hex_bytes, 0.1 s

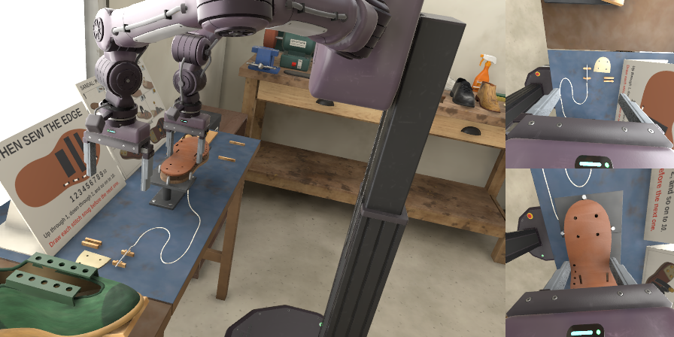R -115 510 1062, 1 100 0, -98 1 21, 73. L -211 433 764, 0 100 0, -96 0 27, 110. Base. Camera 646, 6 44 89, 99 -14 0

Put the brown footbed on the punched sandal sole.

7FA7FA82F8008008006FF800800800800800800000800800800
